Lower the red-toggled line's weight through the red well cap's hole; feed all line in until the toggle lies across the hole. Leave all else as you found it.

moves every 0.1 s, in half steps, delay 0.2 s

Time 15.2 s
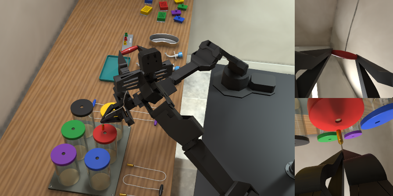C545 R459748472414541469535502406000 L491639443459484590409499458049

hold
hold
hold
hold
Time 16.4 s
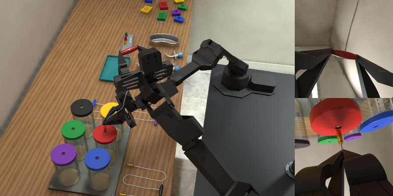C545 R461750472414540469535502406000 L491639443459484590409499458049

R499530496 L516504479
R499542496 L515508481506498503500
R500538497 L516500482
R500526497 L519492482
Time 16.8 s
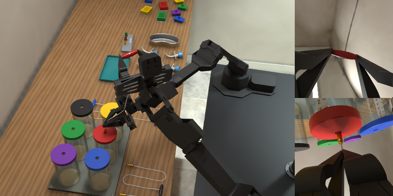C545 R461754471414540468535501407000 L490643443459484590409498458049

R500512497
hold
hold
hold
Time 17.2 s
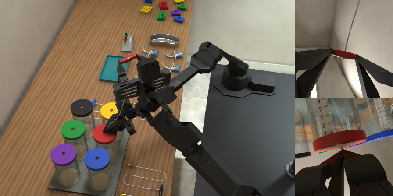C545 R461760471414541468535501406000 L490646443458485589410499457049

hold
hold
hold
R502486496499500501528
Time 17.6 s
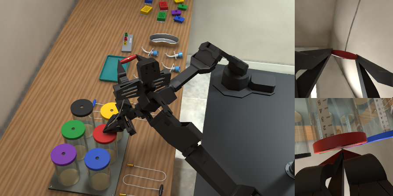C545 R460761471414541468535502406000 L490646443458485589410499457049

hold
hold
R503484494
L522470482
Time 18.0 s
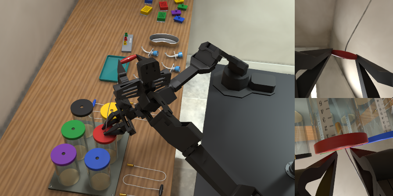C545 R460761472414541469535502406028 L490646443458485590409499458049

R503470492497498506500 L513478493
R502452490495498507500 L498486510506502503500
R502428490493498510500 L479500530506504503500
R502402490490500512500 L457516554
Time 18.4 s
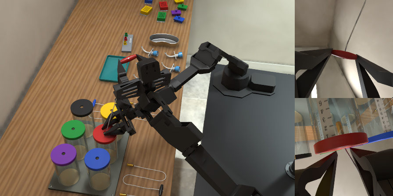C545 R460761472414541469535502406028 L490646443458484589410499457049

R500380494488500514500 L441530574507504502500
R499362499488500517500 L432538585
R496350504488500517500 L427542592510502502500
R494340511 L423544596510500502500
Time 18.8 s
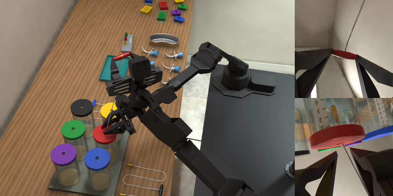C545 R460758471414540468535502406028 L483650451460483590409498459049

R495338513487502515500 L424540592511498503500
R495346513487502515500 L430532587511498503500
R500362511 L446522569
R503376509488500514500 L463510551508498503500
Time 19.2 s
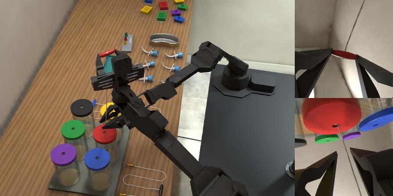C545 R459749471413537468535502406028 L471659465460480590409499459049

L481498529
R504398510
R504402510
hold
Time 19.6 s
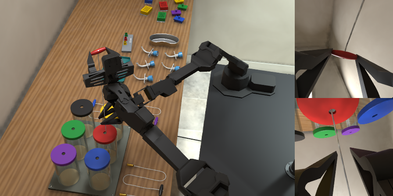C545 R459744470413536467535501406028 L464664474460478589409499458049

hold
hold
hold
hold
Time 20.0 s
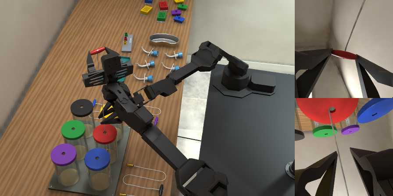C545 R459743471413536467535501406028 L464664474460477589409499458049

hold
hold
hold
hold
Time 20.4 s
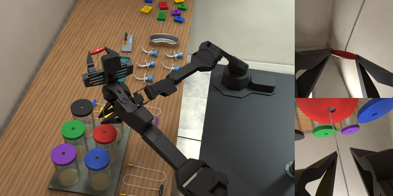C545 R459743471413536467535501406028 L464664474460477589409499458049

hold
hold
hold
hold
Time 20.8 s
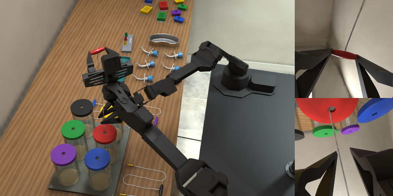C545 R458743471413536467535501406028 L464664474460477589409499458049

hold
hold
hold
hold
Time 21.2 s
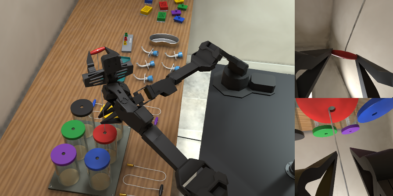C545 R458743471413536467535501406028 L464664474460477589409499458049

hold
hold
hold
hold
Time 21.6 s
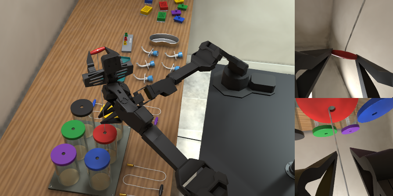C545 R458743471412536467535501406028 L464664474460477589409499458049

hold
hold
hold
hold
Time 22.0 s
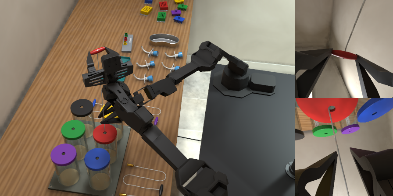C545 R458743471412536467535501406028 L464664474460477589409499458049

hold
hold
hold
hold
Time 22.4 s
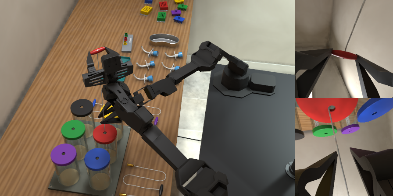C545 R458743471412536467535501406028 L464664474460477589409499458049

hold
hold
hold
R505412509491500511472
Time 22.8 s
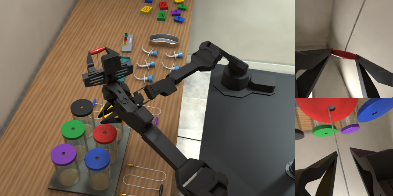C545 R458743471412536467535501406028 L464664474460477589409499458049

hold
hold
hold
R505416509 L506480495
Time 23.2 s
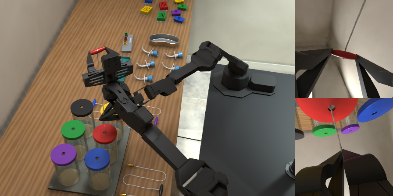C545 R458743471412536467535501406000 L464664474460477589409499458049

R507434505493500510500 L509478489
R506458500494500508500 L512480481501498501500
R503500497498500504500 L514492476496498501500
R500540494501500501500 L518506472492498500500
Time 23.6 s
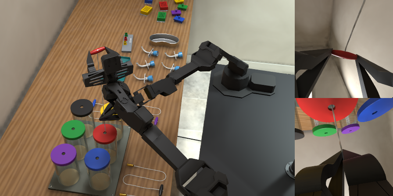C545 R458743471412535467535501406000 L464664474460477589409499458049

R500568497501500499500 L521510470489498500500
R500588503 L527510470489500500500
R503576503501498499500 L526504473492500500500
R503550503 L524492475496500501500
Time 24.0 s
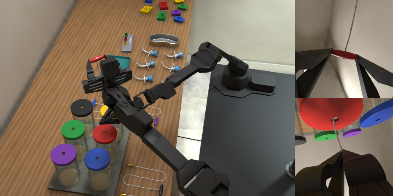C545 R458750471412536468534501406000 L463673474458486590410499457049

R501524501 L524472475500500503500
hold
hold
hold
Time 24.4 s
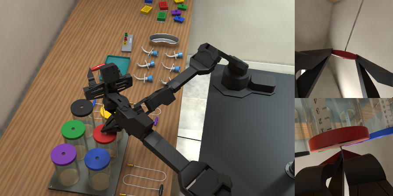C545 R459759471413537468535501406000 L463680474458493590410500457049

hold
hold
hold
R500492500499498501528
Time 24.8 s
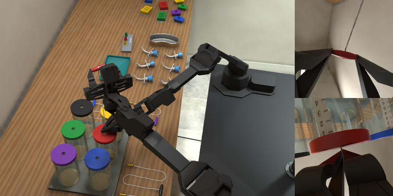C545 R459760471413537468535502406000 L463681474458494590409500458049

hold
R499492501
hold
R497484503
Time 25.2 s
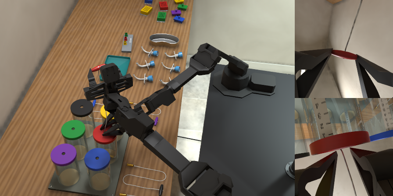C545 R459760471413537468535502406028 L463681474458494590409500458049

R499458501497500506500
R500424497494500508500
R502384496491500514500
R503344494487500518500
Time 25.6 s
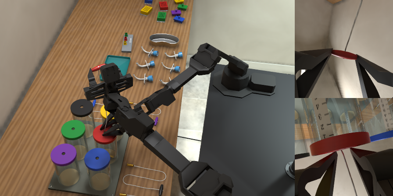C545 R459761471413537468535502407028 L463680474458494590409500458049

R506310495484500521500
R510288499484500521500
R510284507484500521500
R511298515485500519500
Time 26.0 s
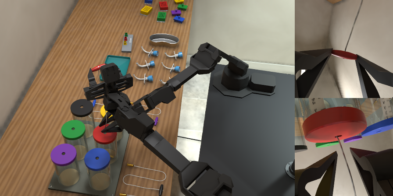C545 R458753470412535468535502406028 L463680474458494590409500458049

R509324516
R509350516487500515500
R509374516
R508390514
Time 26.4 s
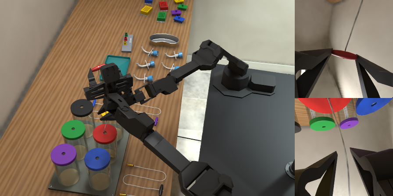C545 R458738470411530467535502407028 L463680474458494590409500458049

hold
hold
R508408514491500511472
hold
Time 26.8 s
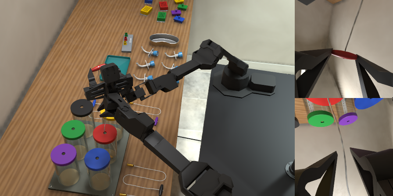C545 R458733471411529466536501407028 L463680474458494590409500458049

hold
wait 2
R510414510 L522452477507500507500
R512426508 L523462478505500506500
R511462503494500508500 L525486480501500504500
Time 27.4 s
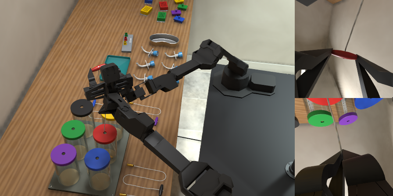C545 R458733471411529466536501407000 L463680474458494590409500458049

R510508496499500501500 L523512481500502503500
R510546496501500499500 L519540488496502501500
R509574497503500494500 L513562493493500498500
R504596502505500493500 L507568496493500495500
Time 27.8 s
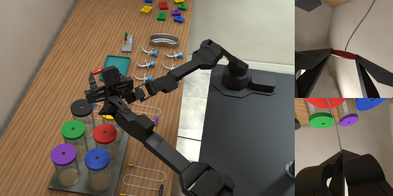C545 R458736471410530467535501406000 L464685473458496591409499458049

R503604503506498492500 L503568497492500494500
R500592503 L501556499
R500568503503498497500 L501542499496500496500
R497538503 L501526499
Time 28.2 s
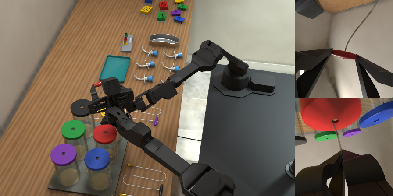C545 R459750471412534468534501406000 L464699474458503591409499458049

R497520503 L503508497
R497506503500500500500
hold
hold
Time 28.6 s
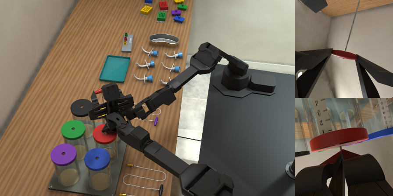C545 R459759471412536468535502406000 L464706474458506591409499458049

hold
hold
hold
hold
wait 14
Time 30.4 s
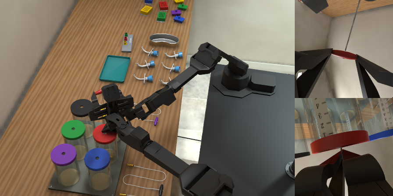C545 R459760471413536468535501406000 L464706474458507591409500458049

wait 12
R499496501500500500530
hold
hold
hold
hold
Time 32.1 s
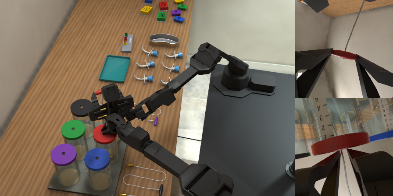C545 R459761472413537468535502406028 L464707474458507591409500458049

R511472498499498501500
R524442499497498503500
R546418506496498501500 L502492496501500501500
R573396514497496500500 L500506494
R600382525497498497500 L497528494500500500500
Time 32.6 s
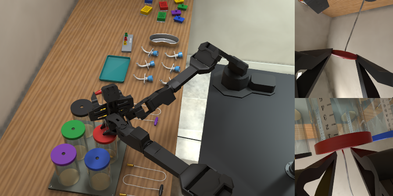C545 R459761472413537469535502406030 L464707474458507591409500458049

R620372538497498494500 L499554496496500498500
R630376546496500493500 L500572500
R633386549496500493500 L503582503494500497500
R617398541496500496500 L504574504
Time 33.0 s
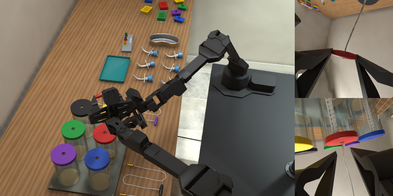C545 R471756475415543469536502407030 L464710473458507591409499458049

R592412535496500498500 L507560505499500496500
R563426524 L508538503
L507520502
hold
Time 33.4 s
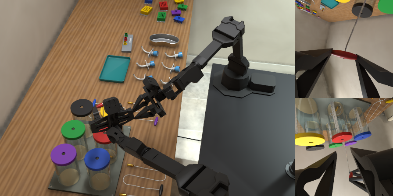C545 R489746482418549470535501406030 L463724474458511590409498458049

hold
R508450506
hold
hold
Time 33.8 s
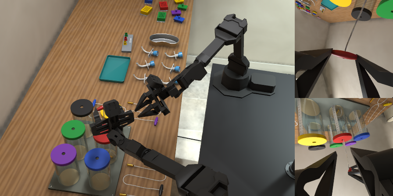C545 R492746483419550470536502407030 L464726474458511590410500457049

L507504502500502500500
L510516502
L510540502496502498500
L510560502492502497500
L507572502486502494500
L504574504481502491500
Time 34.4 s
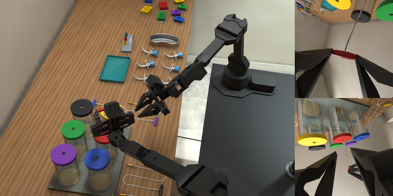C545 R492746483419550470536502407030 L464729474458512590409499458049

L500570506478502488500
L497568506475502488500
L494558505474502489500
L493546507473500492500
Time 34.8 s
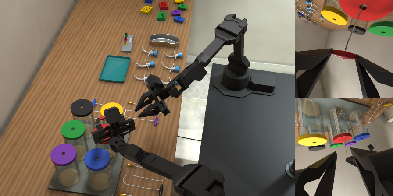C545 R492746483419550470536502407030 L465741474460523589409500458049

L493534507477500496500
L495522507482500501500
L495508507489500502500
L497496506
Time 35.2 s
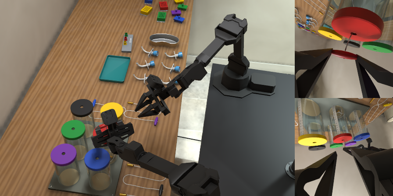C545 R492746483419550470536502407030 L464752474462539584409502458049

hold
hold
L496492501
L493502498501498501500
